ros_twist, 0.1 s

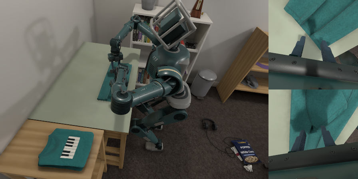R 403 -123 82, -4 3 -100, -88 -47 2, 42. L 342 161 78, 19 2 -98, -80 -58 -16, 42. Base. Camera 204 852 826, 2 -71 -71, -99 -12 9

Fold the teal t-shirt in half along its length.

right_twist: {linear: {x: 0.069, y: 0.119, z: 0.018}, angular: {x: 0.01, y: 0.07, z: 0.61}}
right_gripper: {position: 0.042}
left_twist: {linear: {x: -0.034, y: 0.002, z: -0.010}, angular: {x: -0.10, y: 0.03, z: 0.60}}
left_gripper: {position: 0.042}
cmd_vel: {linear: {x: 0.000, y: 0.000}, angular: {z: 0.00}}
